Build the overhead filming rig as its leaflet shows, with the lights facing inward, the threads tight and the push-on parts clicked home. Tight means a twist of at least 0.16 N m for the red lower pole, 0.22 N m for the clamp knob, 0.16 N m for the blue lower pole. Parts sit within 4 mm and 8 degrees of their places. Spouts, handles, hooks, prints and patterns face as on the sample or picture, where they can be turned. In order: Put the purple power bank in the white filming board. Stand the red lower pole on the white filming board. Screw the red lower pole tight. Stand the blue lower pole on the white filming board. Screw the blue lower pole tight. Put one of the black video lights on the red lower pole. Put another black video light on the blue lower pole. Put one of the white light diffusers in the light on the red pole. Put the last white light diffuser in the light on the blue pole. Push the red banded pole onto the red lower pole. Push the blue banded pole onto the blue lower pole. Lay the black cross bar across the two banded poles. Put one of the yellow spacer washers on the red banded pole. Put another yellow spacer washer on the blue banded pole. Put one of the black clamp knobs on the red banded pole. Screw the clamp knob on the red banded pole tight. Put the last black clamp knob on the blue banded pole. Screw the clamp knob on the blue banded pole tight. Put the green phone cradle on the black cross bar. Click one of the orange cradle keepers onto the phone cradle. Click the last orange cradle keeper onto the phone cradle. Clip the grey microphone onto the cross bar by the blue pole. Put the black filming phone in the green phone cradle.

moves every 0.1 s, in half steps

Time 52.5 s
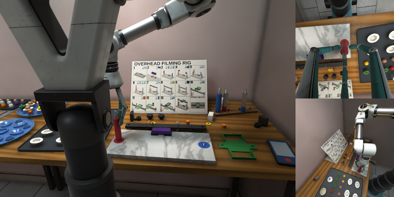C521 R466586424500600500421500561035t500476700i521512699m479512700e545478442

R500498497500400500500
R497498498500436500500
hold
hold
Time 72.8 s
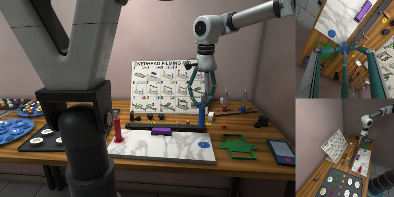C521 R551576427500600502501498600020t500484699i514509700m485509699e605479362

R487500373498448499500
R489502397497458500500
R491504428499470502500
R494504461
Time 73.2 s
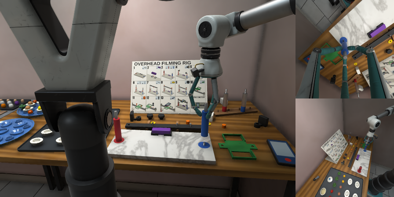C521 R550577411499600502477498597020t500484699i514509700m485509699e605476347

R496502482500492500500
hold
hold
R498496499498500499500
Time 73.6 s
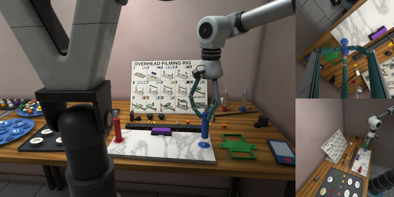C521 R549577409499600502475498597020t500484699i514509700m485509699e605475346

hold
hold
R496498499
R496504499
